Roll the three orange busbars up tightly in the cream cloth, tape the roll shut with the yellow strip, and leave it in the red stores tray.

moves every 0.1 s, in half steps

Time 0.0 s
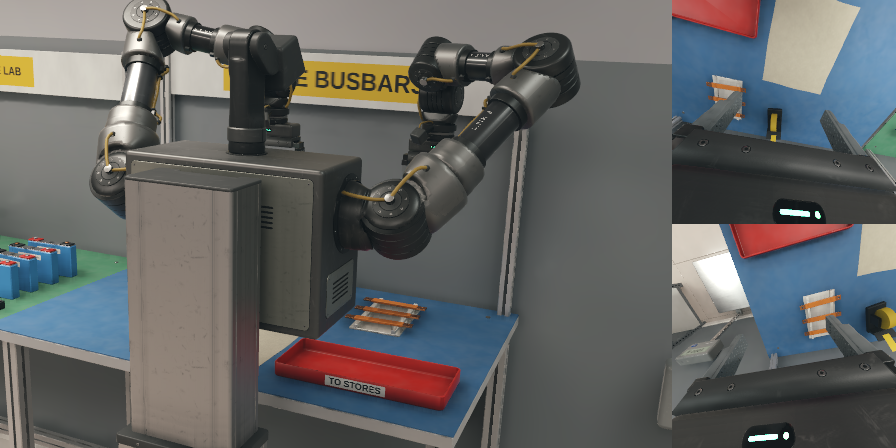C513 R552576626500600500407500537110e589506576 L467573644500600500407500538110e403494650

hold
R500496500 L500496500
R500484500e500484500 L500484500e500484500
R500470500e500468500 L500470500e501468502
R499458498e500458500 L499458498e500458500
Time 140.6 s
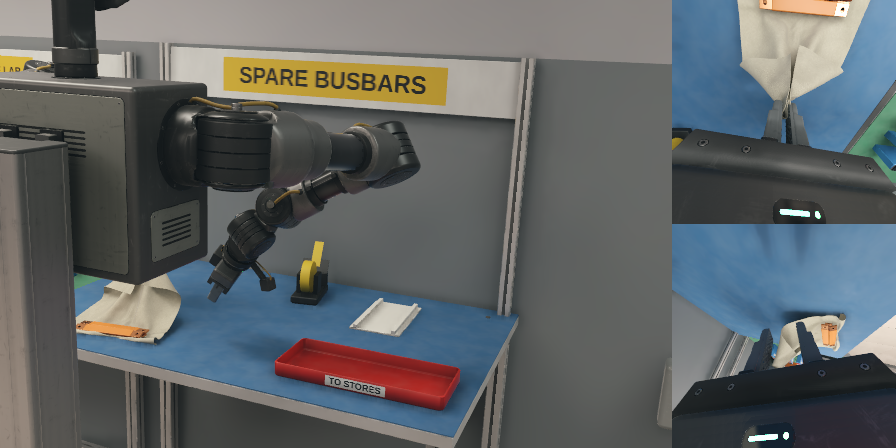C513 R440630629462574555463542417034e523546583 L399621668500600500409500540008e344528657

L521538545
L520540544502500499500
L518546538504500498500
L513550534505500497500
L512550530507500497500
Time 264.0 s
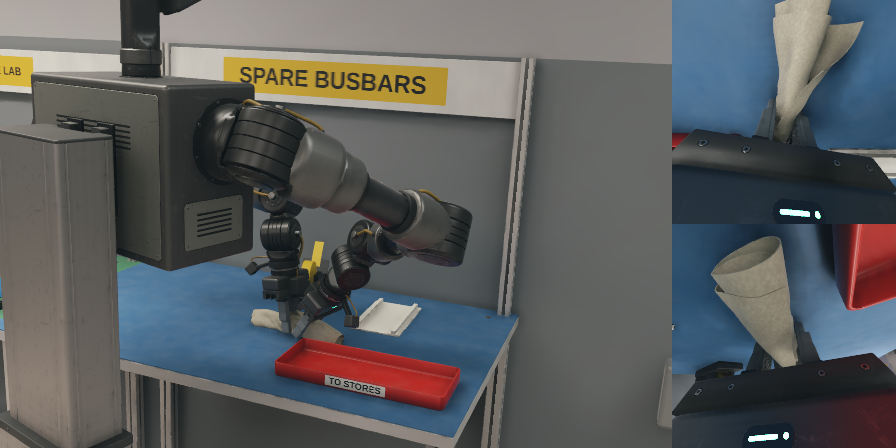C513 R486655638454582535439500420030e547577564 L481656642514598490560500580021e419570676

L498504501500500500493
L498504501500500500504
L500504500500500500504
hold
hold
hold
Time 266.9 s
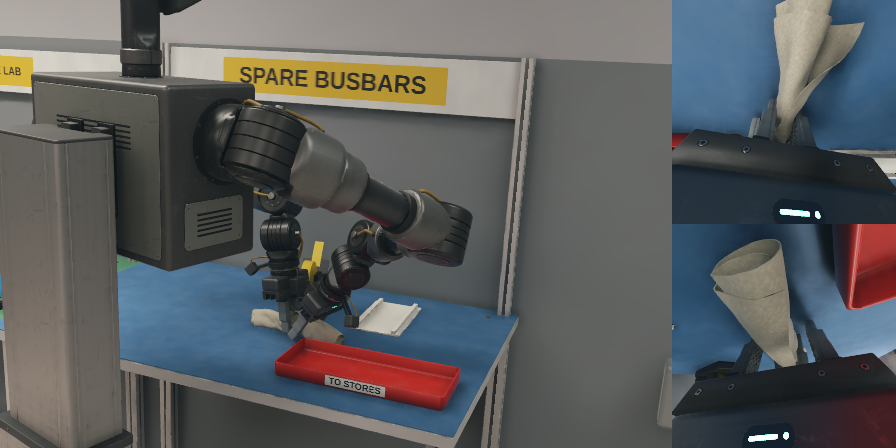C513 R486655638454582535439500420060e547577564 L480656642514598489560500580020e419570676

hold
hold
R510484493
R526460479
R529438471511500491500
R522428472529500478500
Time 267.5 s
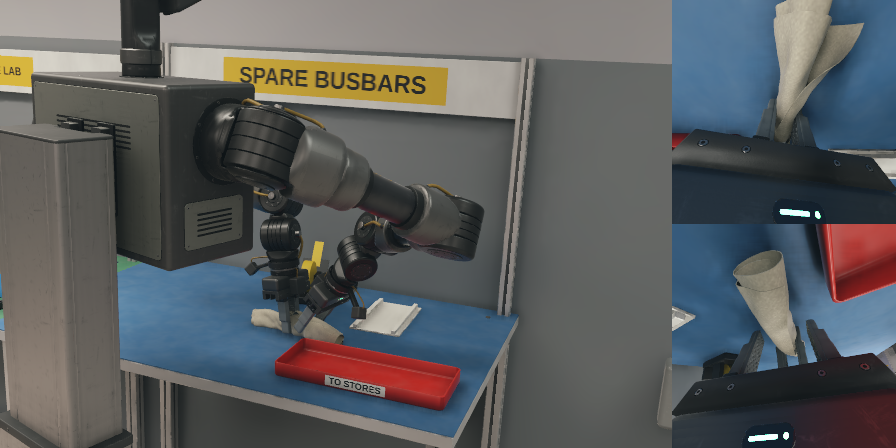C513 R489650636455582536439502421060e552573559 L480656643514598489560500580020e419570676

R514428474543498469500e538480439 L500498500
R507436477548498465500 L500490500
R502456481548500465500 L500482500498500501500
R499482487545500468500 L500474500494500505500
R497496488543500469500 L500470500490500507500e509472505
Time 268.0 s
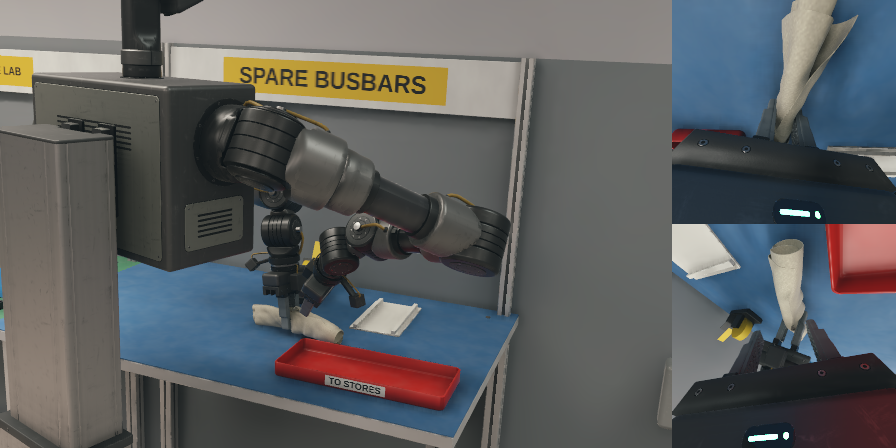C513 R492634629480569570449553432060e557577541 L480653642512598487560503580019e420569677

R497502488541500470500 L502466499489500509500
R499508487539502471500 L499468498484500512500
R499510489538502472500 L497470499482500513500e516470501
R503508492528502478500 L497470499477500517500e528454498
R503506497515502489500 L498466501471500522500e546446490
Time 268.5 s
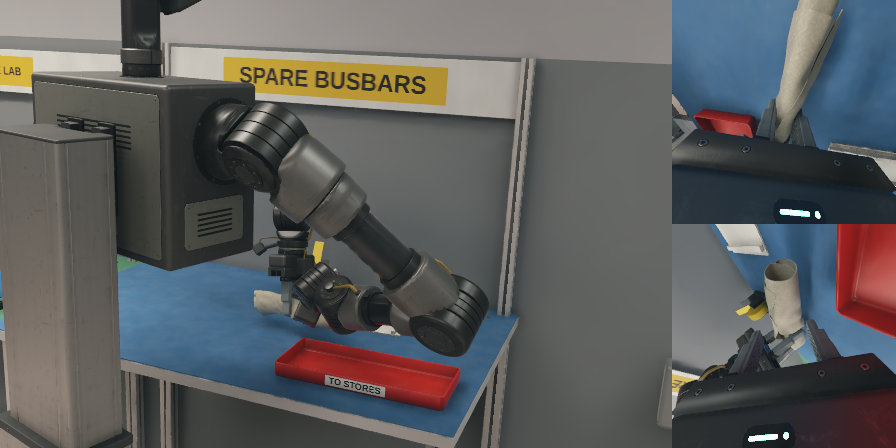C513 R491635626494546588466582455060e545600521 L480645642500596471559523578019e424560677

R498504505 L500470500467500524500e548456480
R489504514502502499500 L503478501469500523500e551470468
R483508525 L500486500476500520500e549482464
R477512537 L500492500484500514500e542490467
R477514546 L500496500490500507500e523498478
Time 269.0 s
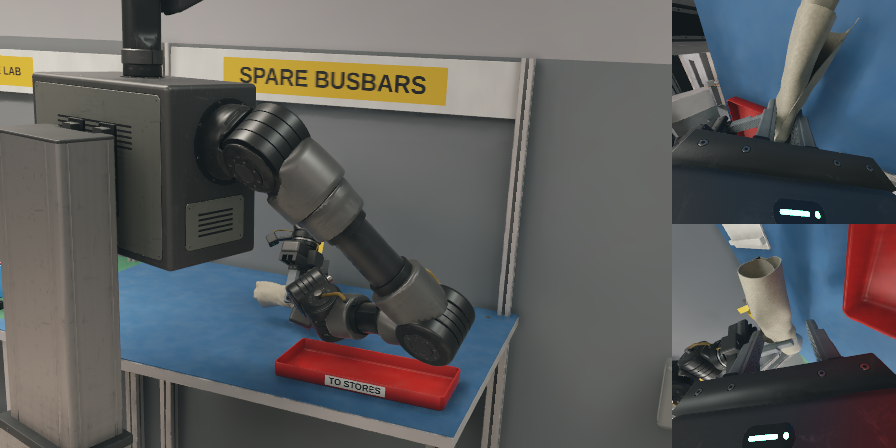C513 R488637632496544590467584457060e540604526 L480640642482584448551553568019e437552669

R481516550
R486516546e488502545
R491516533
R496510520
R498504505500500500493
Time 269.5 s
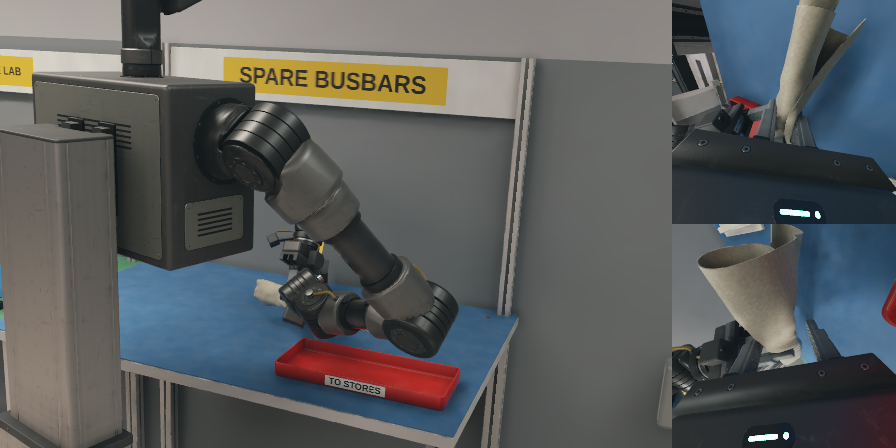C513 R485640642496544590467584457060e537606535 L480640642481582447551555567019e438553668

hold
R497500499498500501493
R497502499498500501493
L501496502500500500504
R497504499499498498493
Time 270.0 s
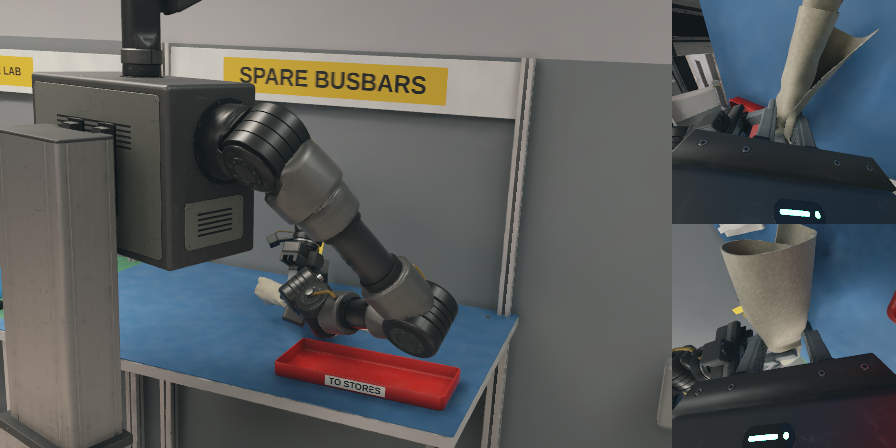C513 R485640643496544590466584457047e537606536 L480640642481583447551555567019e439553668

hold
R496504495497498499493
hold
hold
R495504498500498500493
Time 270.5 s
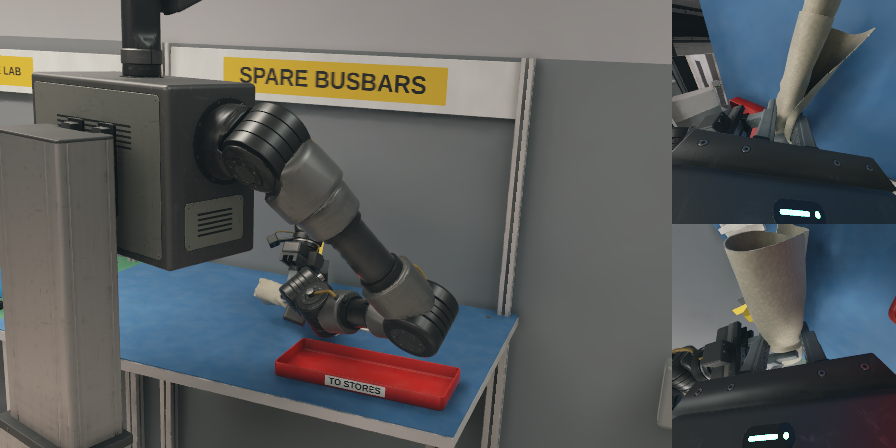C513 R486640643496544590466584457040e537605536 L480640642481583447551555567019e438553668

hold
L503494501499498498504
hold
R494504496497498499493
hold
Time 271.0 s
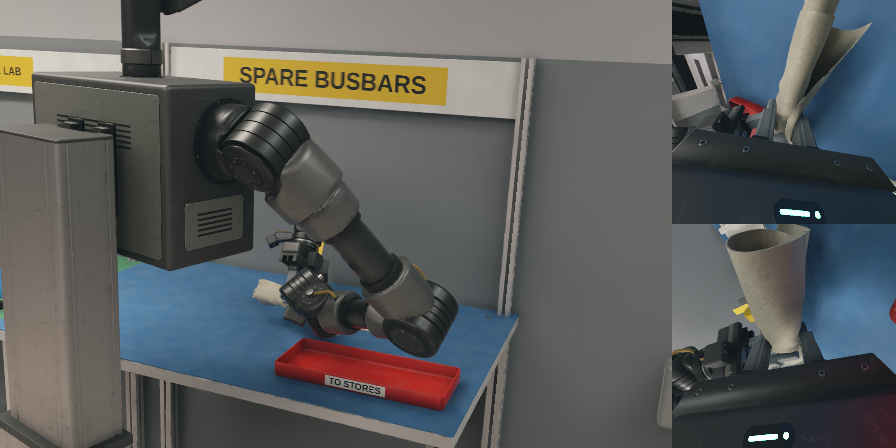C513 R486640643496544590466584458035e537606536 L480641642482583447550554567021e438553668

hold
R496504495499498498500
R496504495499498498493
R494506496499498498504
R494504496499498498504 L501494502500500500504
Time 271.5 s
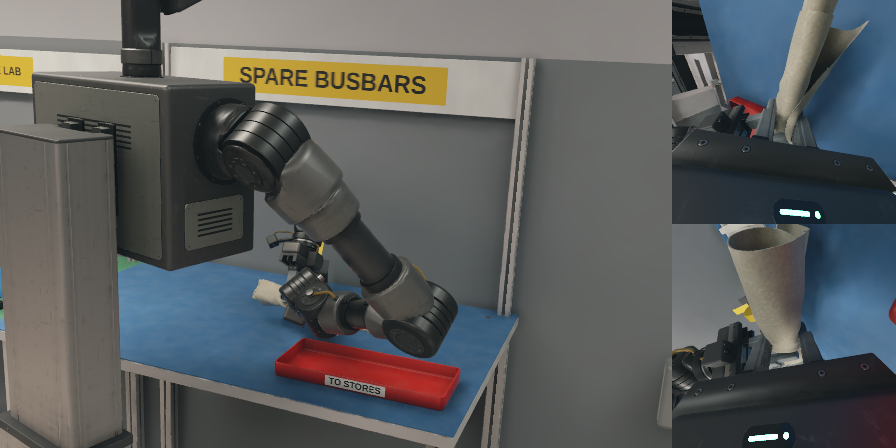C513 R486640643497544590466584458034e537606536 L480641642482583447550554567021e438553668

hold
hold
L503492503
hold
hold
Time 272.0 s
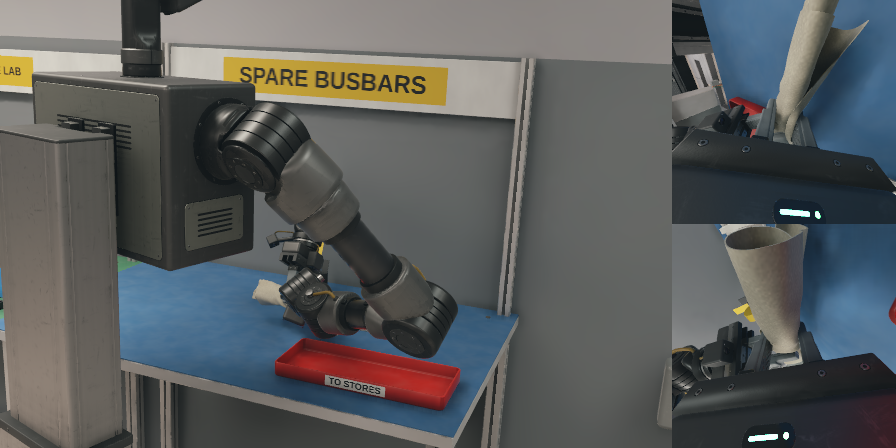C513 R486640643497544590467584458033e537606536 L480640642481583447550554567021e438553668

hold
hold
hold
hold
R494506496497498499504
hold
hold
R496504495
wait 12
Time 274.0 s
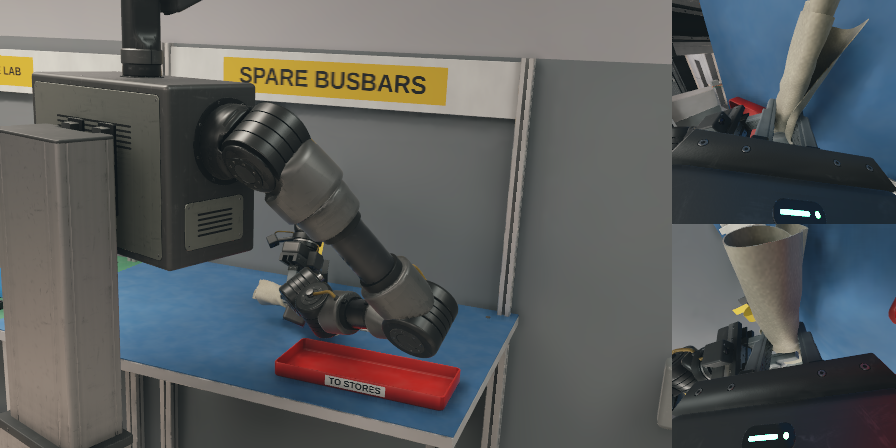C513 R486640643497544590467584457033e537606536 L480640642481583447550554567021e438553668

hold
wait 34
L503494501499500498510
L500500500
L499502498e495494504
R495502498500498500504 L499502498
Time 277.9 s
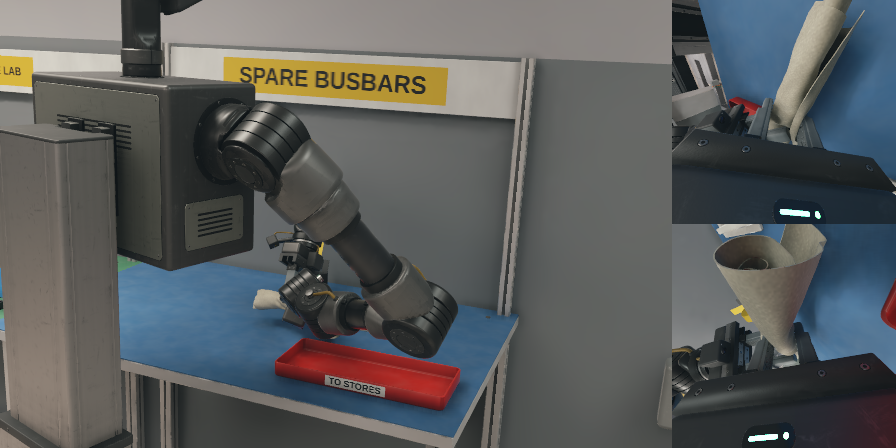C513 R485641642496545589467584456028e537606536 L480641642482583447551554567032e438552669

L497500499500500500493
hold
R501496502501500502504
R501496502501500502504
hold
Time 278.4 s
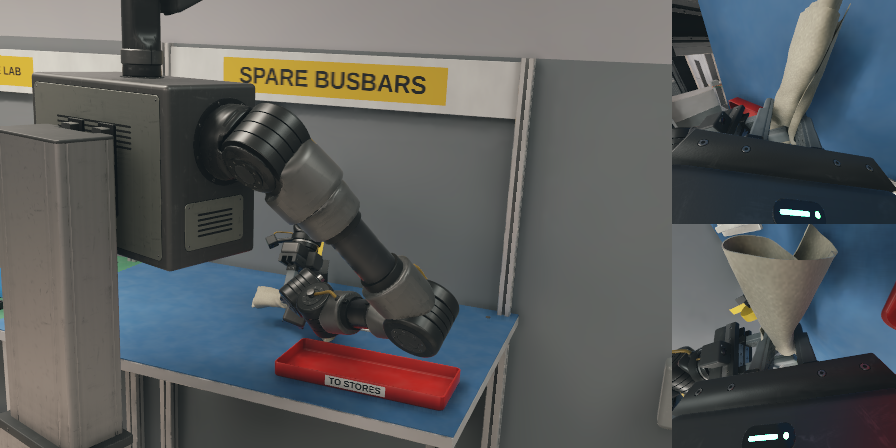C513 R485641642495545589467584456025e537605536 L479641642482583447551554567029e438552669

hold
L499500498500500500494
hold
hold
hold
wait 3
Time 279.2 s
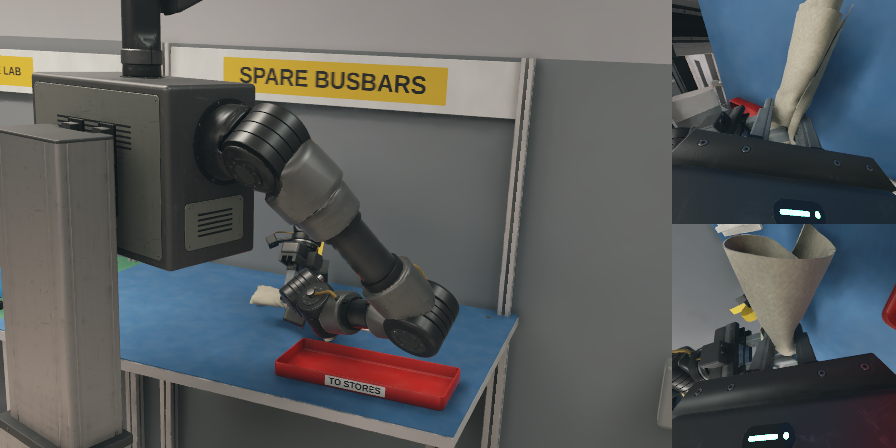C513 R485641642495545589467584456025e537605536 L479641642482583447551554567028e438552669

hold
hold
hold
hold
hold
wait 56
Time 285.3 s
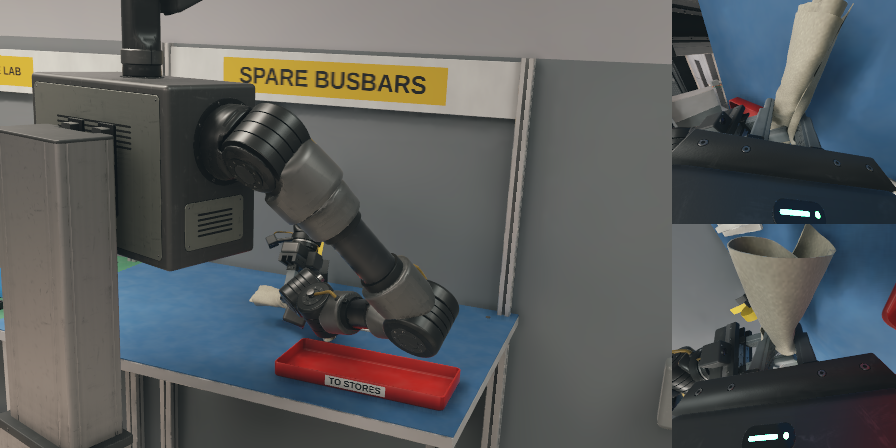C513 R485641642495545589467584456025e537605536 L479641642482583447551554567028e438552669

hold
hold
hold
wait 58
R498498501500500500510 L501500497500500500504
R498498501500500500503
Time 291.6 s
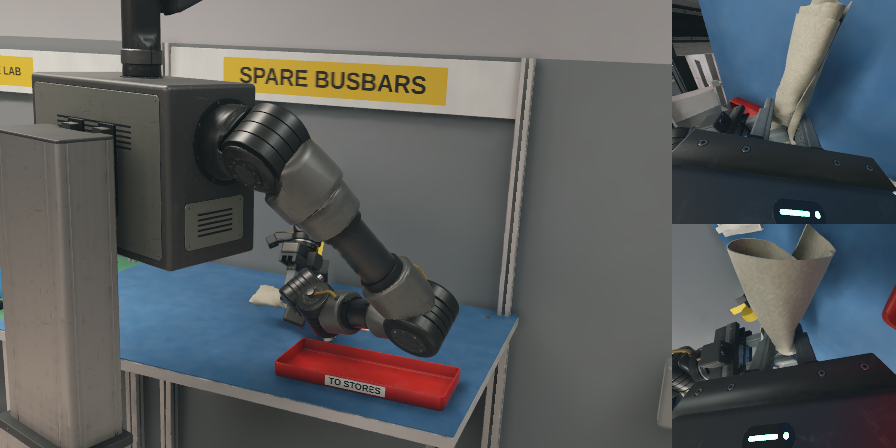C513 R485641642496545589468584456031e537605536 L479641642481583447551554567025e438552669

hold
L499500498500498500504
hold
hold
hold
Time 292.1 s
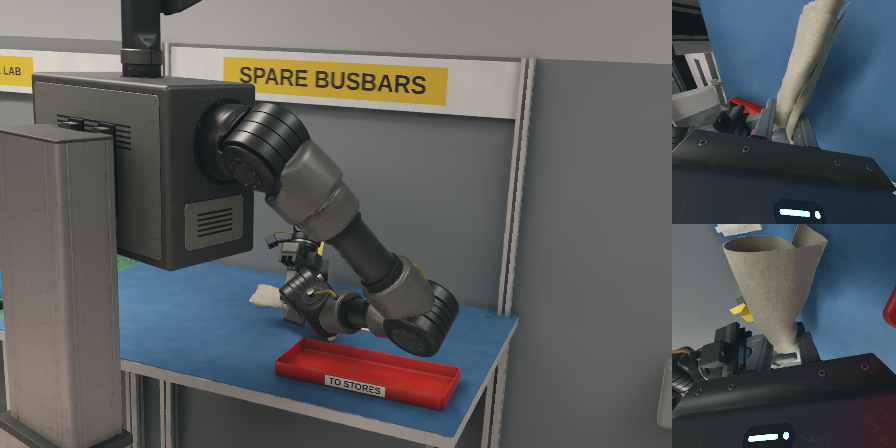C513 R485641642496545589467584456031e537605536 L479641642482583447550554567023e437552669

hold
hold
hold
hold
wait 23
R500498500503502501508
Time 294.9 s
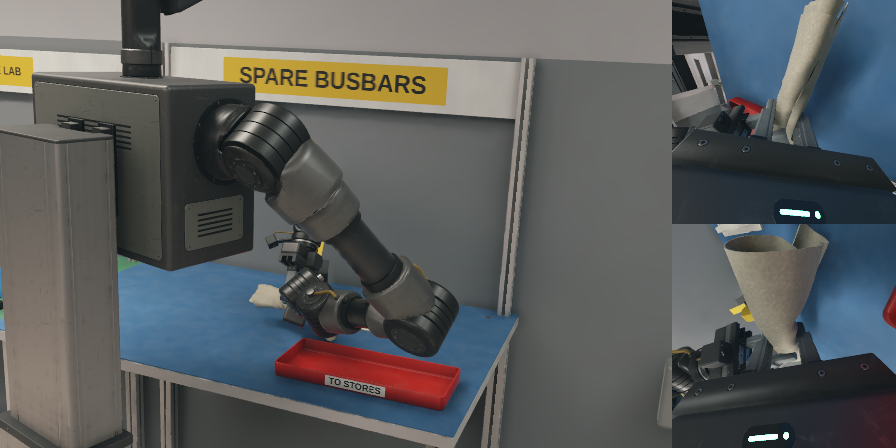C513 R485641642496545589467584456031e537605536 L479641642482583447550554567023e437552669

hold
R497498499500500500500
L500500500500500500504
R500500500 L500500500500500500504
R503502501 L500498500
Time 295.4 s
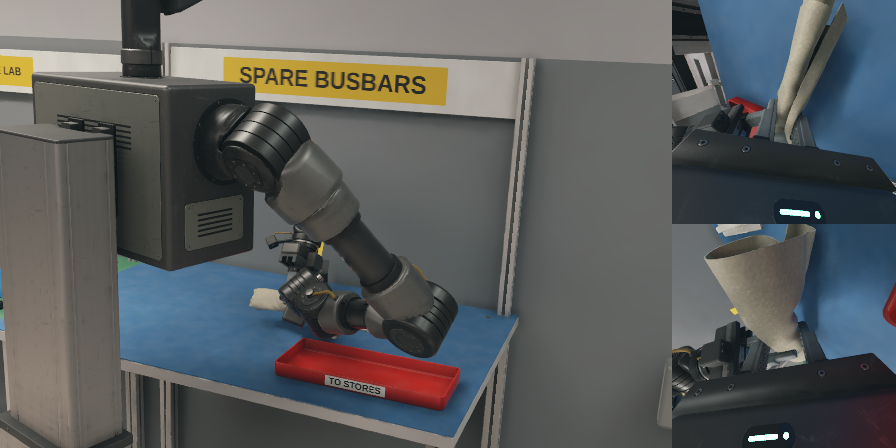C513 R485641642496545589467584456040e537606536 L480641642482583447550554567020e437552669

R506502504 L500498500500500500504
L499500498500500500504
hold
hold
R501498502503500501493
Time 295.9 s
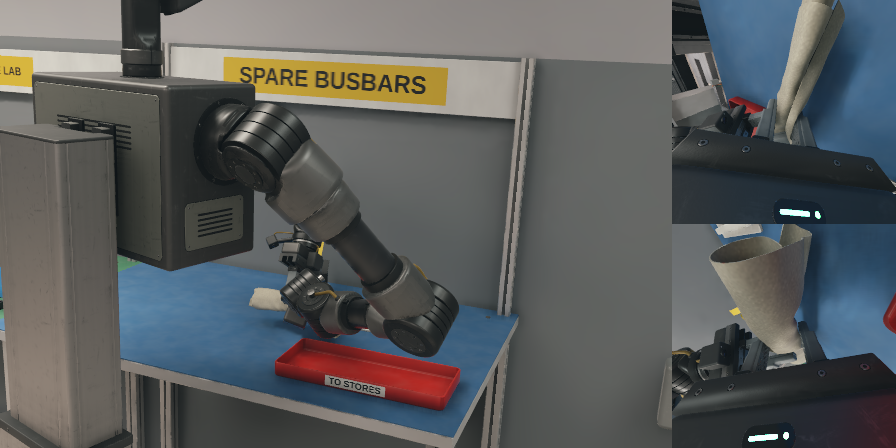C513 R486641643496545589467584456040e537605536 L480641642482583447550554567020e438552669

hold
L499500498
R500498500500502500500
R500496500500502500493
hold
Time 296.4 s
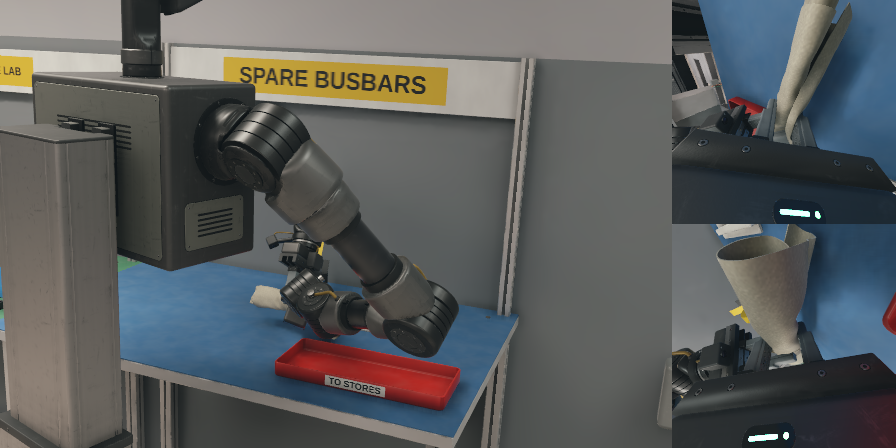C513 R486641643496545589467584456034e537606536 L480641642482583447550554567021e438552669

L499500498500500500510
L499502498500500500505
R499498503503500501493
hold
R499498498501500502493
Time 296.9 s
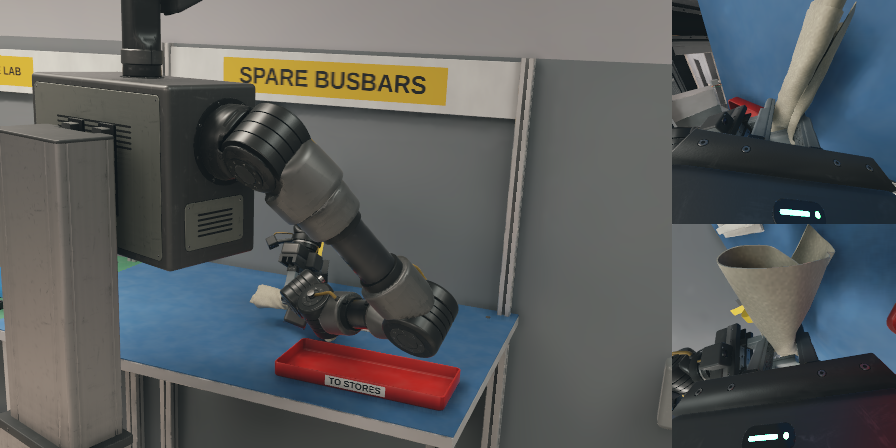C513 R486641643496545589467584457026e537606536 L480641642482583447551554567027e438552669

R499498498
L500498500500500500503
hold
R499498498500500500493
hold
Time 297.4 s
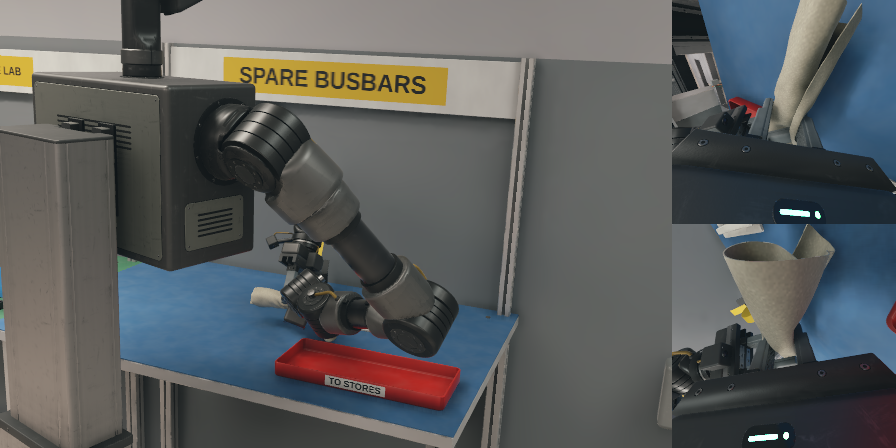C513 R486641643496545589467584457024e537606536 L480641641482583447551554567031e438552669

L498500501500500500503
R499498498500500500493
hold
hold
hold
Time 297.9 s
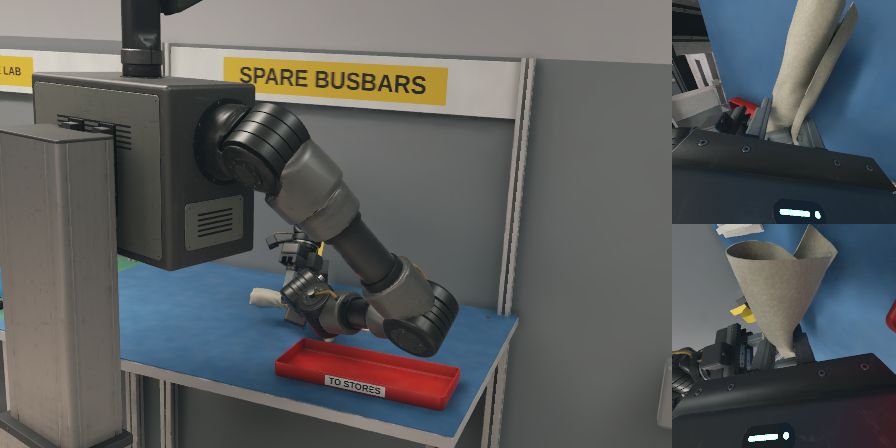C513 R486641643496545589467584456023e537606536 L479641642482583447551554567035e438552669

hold
hold
hold
hold
hold
hold
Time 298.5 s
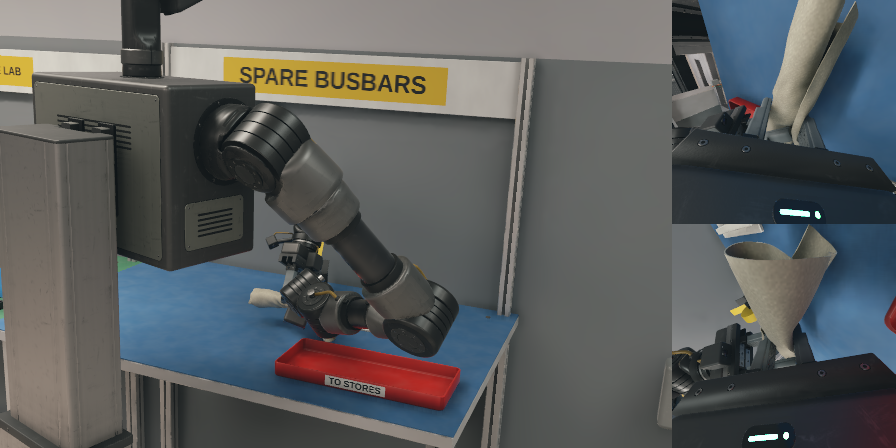C513 R486641643496545589467584456022e537605536 L479641642482583447551554567035e438552669

R500496500
hold
hold
L499500498
hold
hold
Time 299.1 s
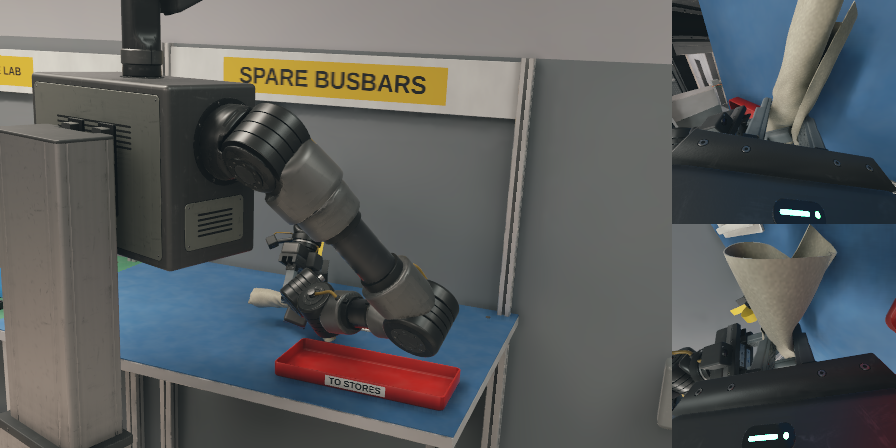C513 R486641643496545589468584456022e537605536 L479641642482583447551554567035e438552669

R498498501501500502504
hold
hold
hold
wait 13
L500500500500500500527
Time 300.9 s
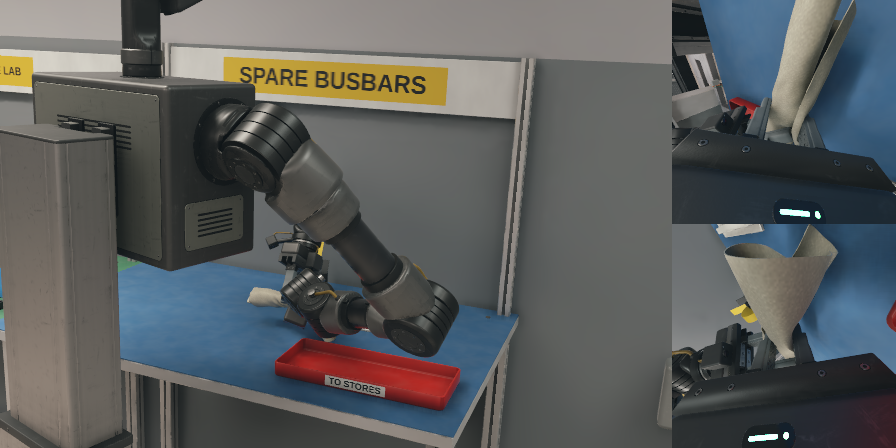C513 R486641643496545589467584456022e537605536 L479641642481582447551555567035e438552669

hold
hold
R499498498500500500504
hold
hold
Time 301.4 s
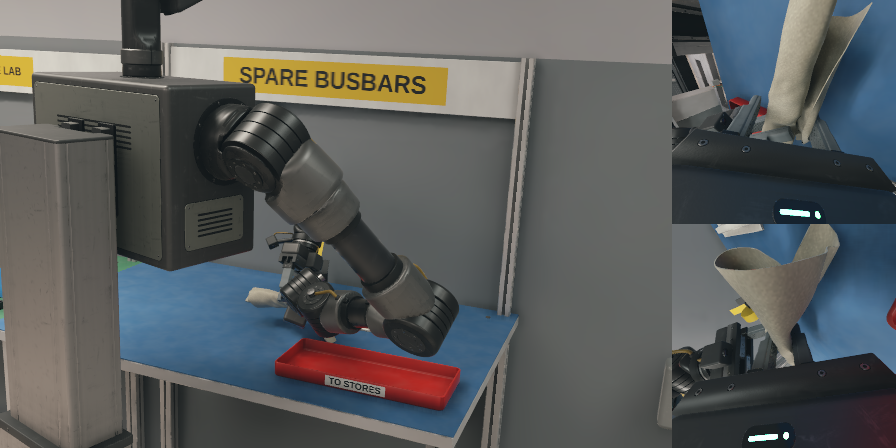C513 R485641643496545589467584456020e537605536 L479641642481582447551555567062e438552669

R500500500499500503500 L499500498500498496500
R499500498489500509500 L497502499500490480500
R497502499478500519500 L495504504501484464500
R494502501466500527500 L493504510508486455500
R495502498459500530500e540436554 L495502509512488450500
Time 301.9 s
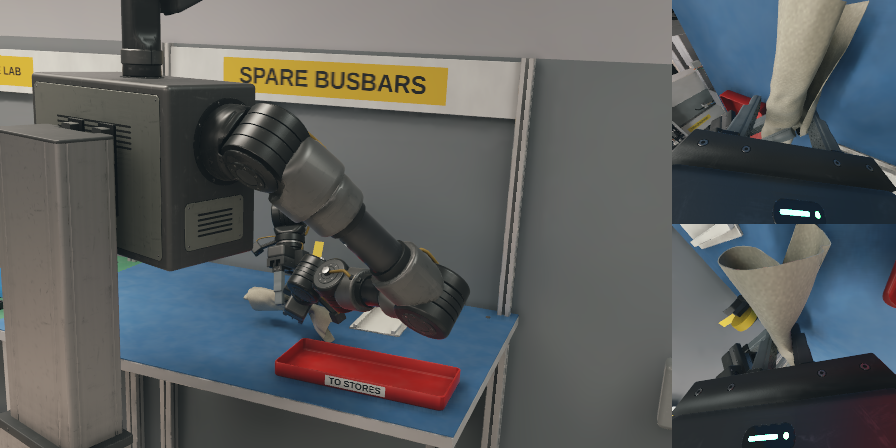C513 R485642643488560579455568442020e542600540 L479642643509586450557537574062e419557681

R497502493452500535500 L500500504518490448500
R499504489446500540500 L502500504521492444500
R499504489440500546500e511432576 L502500504527496444500e396532522
R497502488433500551500 L501500506540498448500
R492500488428498553500 L503500505552500454500
